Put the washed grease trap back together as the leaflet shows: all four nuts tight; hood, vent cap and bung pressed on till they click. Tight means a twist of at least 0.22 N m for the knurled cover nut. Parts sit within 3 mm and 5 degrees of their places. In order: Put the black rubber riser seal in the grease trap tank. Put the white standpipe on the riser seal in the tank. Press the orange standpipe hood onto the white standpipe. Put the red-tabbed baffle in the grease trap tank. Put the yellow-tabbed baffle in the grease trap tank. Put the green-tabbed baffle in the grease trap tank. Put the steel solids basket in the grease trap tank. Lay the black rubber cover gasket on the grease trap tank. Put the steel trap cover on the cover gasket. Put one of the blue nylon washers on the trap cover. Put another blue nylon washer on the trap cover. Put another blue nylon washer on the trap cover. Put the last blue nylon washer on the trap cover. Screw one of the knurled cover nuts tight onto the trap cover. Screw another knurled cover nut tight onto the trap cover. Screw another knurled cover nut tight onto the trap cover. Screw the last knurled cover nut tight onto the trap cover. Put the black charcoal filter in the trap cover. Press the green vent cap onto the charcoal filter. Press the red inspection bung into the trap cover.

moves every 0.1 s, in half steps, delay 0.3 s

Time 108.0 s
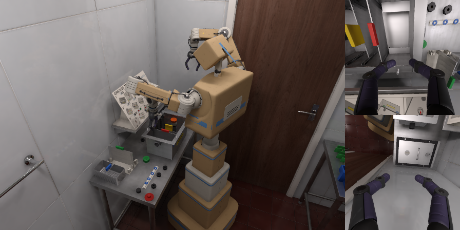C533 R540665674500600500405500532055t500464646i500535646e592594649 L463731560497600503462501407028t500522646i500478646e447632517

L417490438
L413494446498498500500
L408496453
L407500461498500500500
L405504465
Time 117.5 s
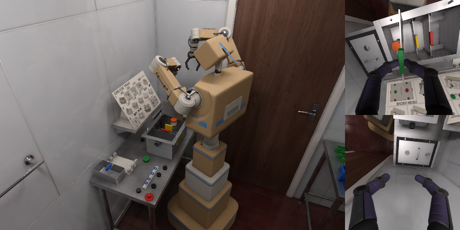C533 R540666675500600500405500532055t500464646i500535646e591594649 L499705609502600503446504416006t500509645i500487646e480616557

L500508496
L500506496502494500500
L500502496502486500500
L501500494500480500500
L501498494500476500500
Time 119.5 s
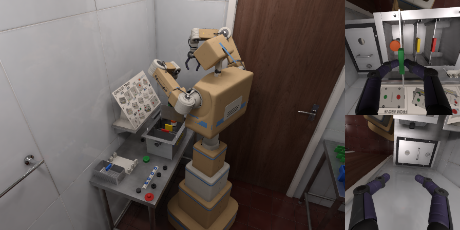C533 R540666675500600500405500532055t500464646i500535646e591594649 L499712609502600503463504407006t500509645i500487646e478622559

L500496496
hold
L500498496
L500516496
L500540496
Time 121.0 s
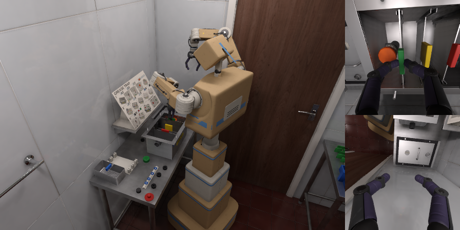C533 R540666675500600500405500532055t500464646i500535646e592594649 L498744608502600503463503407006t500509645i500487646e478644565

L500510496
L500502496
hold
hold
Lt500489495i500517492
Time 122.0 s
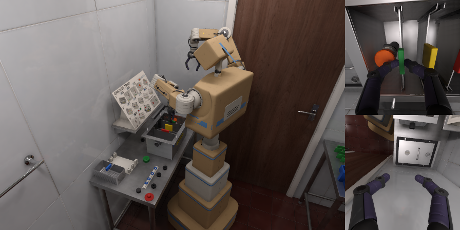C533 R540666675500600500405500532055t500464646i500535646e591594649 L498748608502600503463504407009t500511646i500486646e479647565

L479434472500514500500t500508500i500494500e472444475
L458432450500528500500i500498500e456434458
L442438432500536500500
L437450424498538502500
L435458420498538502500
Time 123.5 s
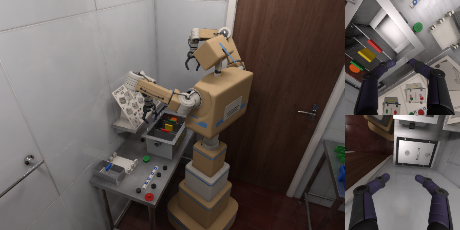C533 R540665674500600500405500532055t500464646i500535646e591594649 L457721564502600503410503456028t500523646i500478646e449624515

L425514425498528502500
L424518427500528504500
L424522429500528504500e498528452
L428526431500528504500
L428530429498530502500
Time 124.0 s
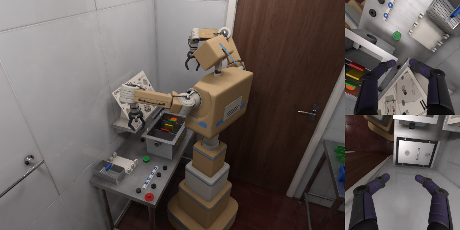C533 R540665674500600500405500532055t500464646i500535646e591594649 L437725544502600502402502481028t500523646i500478646e447631495

L430532431500528502500e500532480
L432536433500528504500e497544484
L430540431500530504500e497544492
L432540433500528504500e497534510
L435544438498528504500e496538524
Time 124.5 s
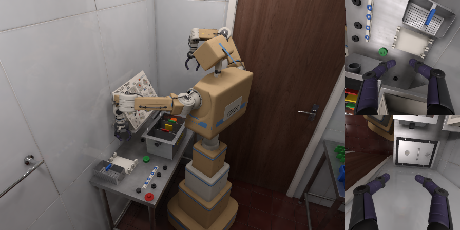C533 R540666674500600500405500532055t500464646i500535646e591594649 L417734526502600501400502506028t500523646i500478646e447640486

L435548440500530504500e491544533
L441554444500528504500e492556545
L448558451500526504500
L467550469500520504500
L483536486500512504500
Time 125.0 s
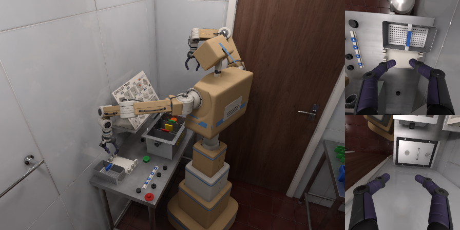C533 R540665674500600500405500532055t500464646i500535646e591594649 L400747509501600501405501531028t500523646i500478646e445651492

L496518498500506502500
hold
hold
L504496502500500502500
hold
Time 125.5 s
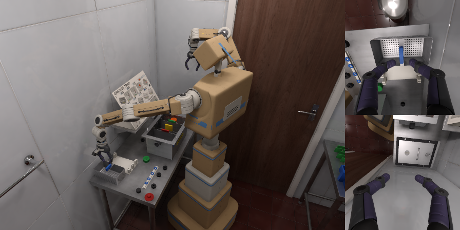C533 R540665674500600500405500532055t500464646i500535646e592594649 L394756504501600500409501541028t500523646i500478646e446661500

L506500501
L512516501
L514532501500500502500
L512542501
L508540501
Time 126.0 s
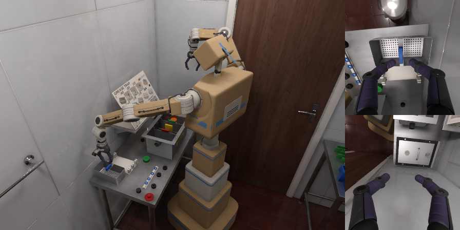C533 R540665674500600500405500532055t500464646i500535646e591594649 L395757504500600500409500541028t500523646i500478646e446661500

L506532501
L506522501
L506510501
L506500499
hold
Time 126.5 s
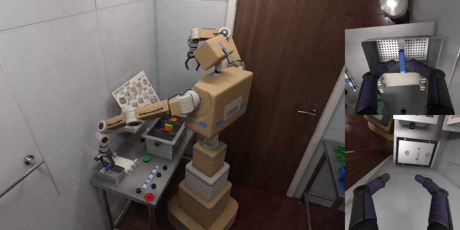C533 R540665674500600500405500532055t500464646i500535646e591594649 L396768505500600500409500541028t500523646i500478646e448671504

hold
hold
Lt500496500i500504500
hold
Lt500496500
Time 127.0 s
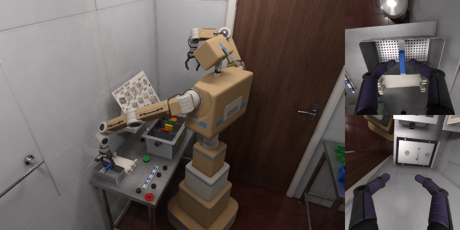C533 R540665674500600500405500532055t500464646i500535646e591594649 L396768504500600500409500541028t500523646i500478646e448671504

Lt500496500i500504500
Lt500496500
Lt500496500i500504500
Lt500496500i500504500
Lt500496500
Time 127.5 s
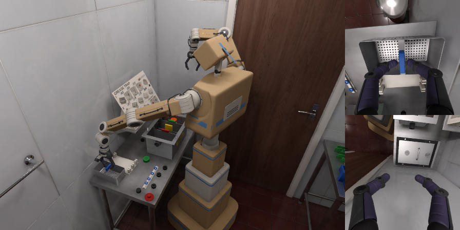C533 R540665674500600500405500532055t500464646i500535646e591594649 L396768504500600500409500541017t500516646i500483646e448671504

Lt500496500i500504500
Lt500501500
Lt500496498i500506498
Lt500488494i500517492
Lt500480490i500527485
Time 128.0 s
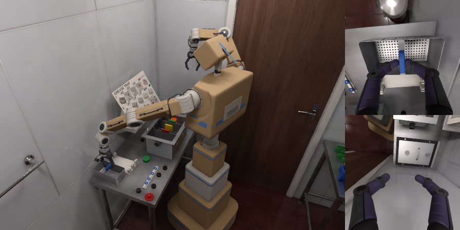C533 R540665674500600500405500532055t500464646i500535646e591594649 L396768504500600500409500541010t500513646i500486647e448671504

Lt500480490i500528484
hold
Li500528485
hold
L506492501
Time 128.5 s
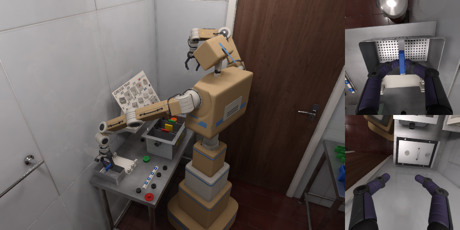C533 R540665674500600500405500532055t500464646i500535646e591594649 L395768504500600500409500541006t500511645i500488645e448671504

L506484499
L508462497
L517438494500498500500
L541416490
L566408484
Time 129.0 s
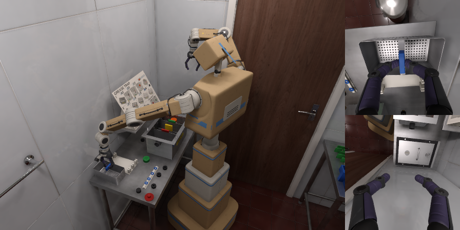C533 R540665674500600500405500532055t500464646i500535646e592594649 L396766504499600500409499541006t500511645i500488646e447668502

L580412481
L589420488500498498500
L594428507
L596436527
L592444543
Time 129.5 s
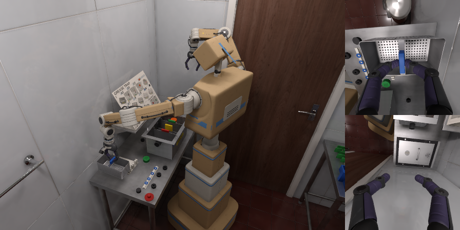C533 R540665674500600500405500532055t500464646i500535646e592594649 L411745501498600500408498540006t500511645i500488646e451650473

L592448553
L591450561
L590452565
Re494502497 L588456568e478468546
L588456572e474448564
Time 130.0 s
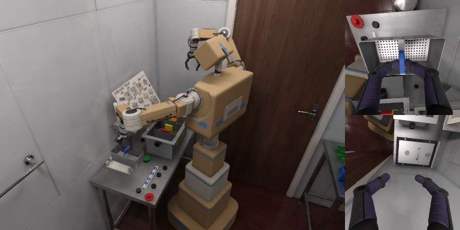C533 R540666674500600500405500532055t500464646i500535646e591594649 L434731512498600500408498539006t500511645i500488646e455647466

L586456572498498496500e473440574
L586458572e480430591
L584460572e487430597
L584460574500498498500e494434604
L583460576
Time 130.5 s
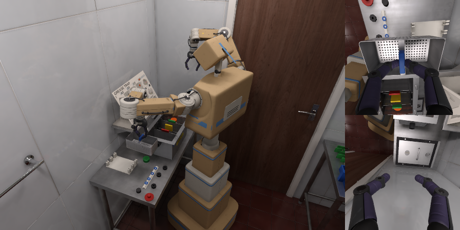C533 R540666674500600500405500532055t500464646i500535646e591594649 L455721530498600500408499539006t500511645i500488646e449634481

L583460576
L583462578
L575468579
L551488579
L528510571500498496500
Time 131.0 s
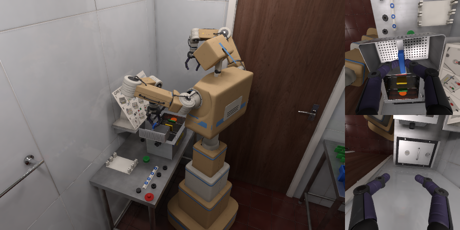C533 R540666674500600500405500532055t500464646i500535646e591594649 L475711550498600500408498538006t500511645i500488646e450620509

L512528547
L503534516e500524526
L500524500e501512512
Le500506504
hold
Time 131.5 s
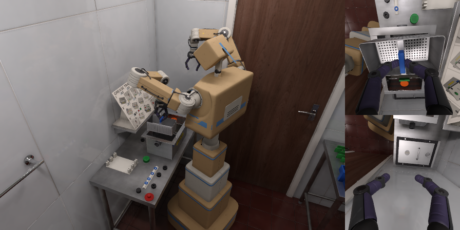C533 R540666675500600500405500532055t500464646i500535646e591594649 L481716565500600499407500537006t500511645i500488646e453622526

hold
hold
hold
L502496500
hold
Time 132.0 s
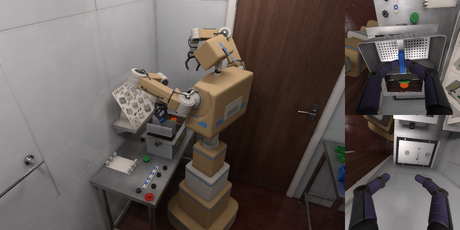C533 R540666675500600500405500532055t500464646i500535646e591594649 L481716565500600500407500537006t500511645i500488646e453622527

hold
hold
L502502498504504496500
L500510496509508493500
L500518496509508493500
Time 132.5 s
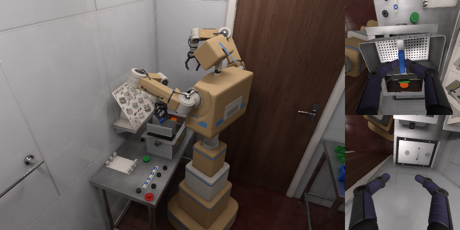C533 R540666675500600500405500532055t500464646i500535646e591594649 L481716565500600500407500537006t500511645i500488646e453622527

L500524496
L500524498
L502524498
L504530500
L502540500
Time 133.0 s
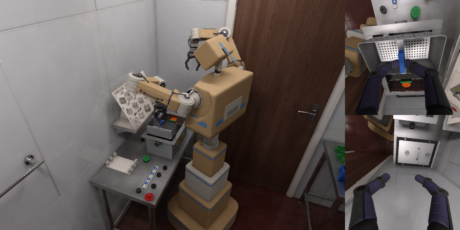C533 R540665674500600500405500532055t500464646i500535646e591594649 L481722565504600505409502542006t500511645i500488646e450628523

L502562498
L502580496
L502582496e497560514
L502568498502500500500e499550510
L502546498e499536506
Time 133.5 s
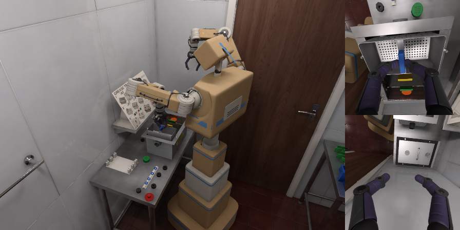C533 R540666675500600500405500532055t500464646i500535646e591594649 L481737565505600504409502541006t500511645i500488646e449639527

L502528498e500524502
L502518498t500482491i500529484e502518502
L502516498e504516504
Le502508502
L502500498
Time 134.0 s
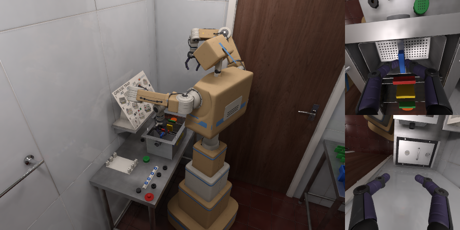C533 R540666674500600500405500532055t500464646i500535646e592594649 L481750565505600505409502542006t500511645i500488646e449648529

hold
hold
Lt500490496i500515493
Lt500501500i500501500
L502498498t500502500i500498500
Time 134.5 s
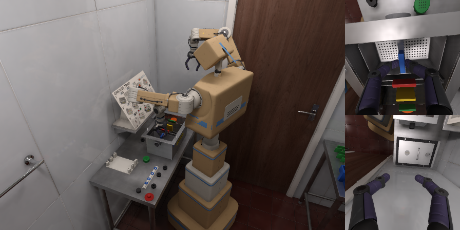C533 R540666674500600500405500532055t500464646i500535646e591594649 L481751565505600505409502542006t500511645i500488646e449649529

L502492498t500504500i500496500
L502474498t500509500i500492500
L499454494t500510500i500491500
L486440479t500507501i500494501
L472440457498500502500
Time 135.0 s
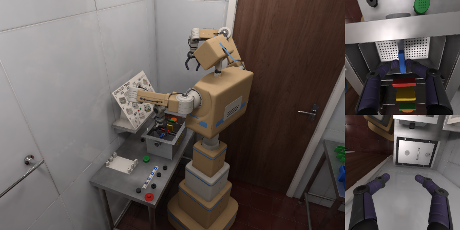C533 R540666675500600500405500532055t500464646i500535646e591594649 L481749565505600505409502542015t500516645i500484646e449648529

L458458438496500502500e486460432
L449478425496500504500
L443488420496500504500
L443490418496500504500e493514399
L447492423496500504500
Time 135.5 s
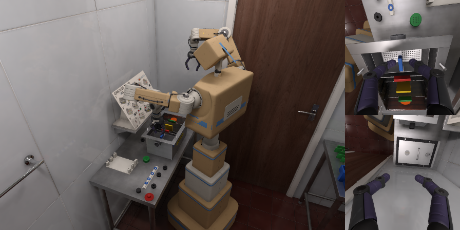C533 R540666674500600500405500532055t500464646i500535646e591594649 L473738553503600504409501541028t500523646i500478647e446638514

L451492427496500504500
L463492446496500504500
L477494464
L490494483
L498496496
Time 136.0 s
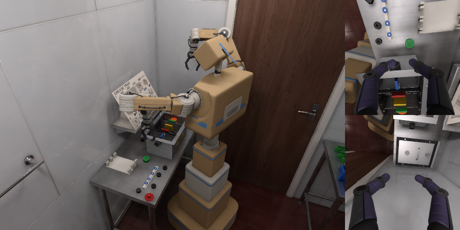C533 R540665674500600500405500532055t500464646i500535646e591594649 L459736534501600501409500541028t500523646i500478647e446640490

hold
hold
hold
hold
hold
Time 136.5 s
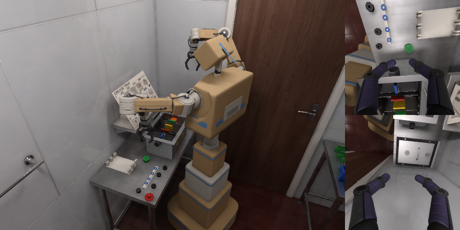C533 R540666674500600500405500532055t500464646i500535646e591594649 L457736532500600500409500541028t500523646i500478647e447640487

L504496500
hold
hold
hold
B499500504
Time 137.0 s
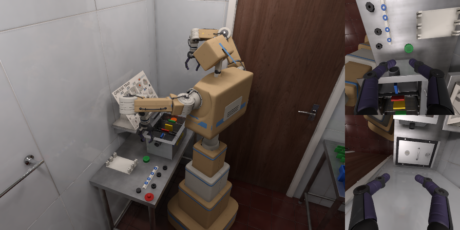C533 R540665674500600500405500532055t500464646i500535646e591594649 L458736532500600500409500541028t500523646i500478647e446640487

B498500514
B496500529
B493499544
B491498557
B490498566
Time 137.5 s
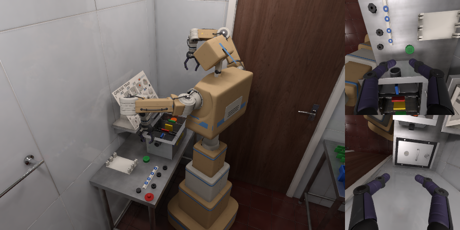C533 R535666673500600500404500528055t500464646i500535646e588594649 L459736527500600500407500537028t500523646i500478647e450640481

B489498573
B488499573
B489499570
B490498565
B492498555
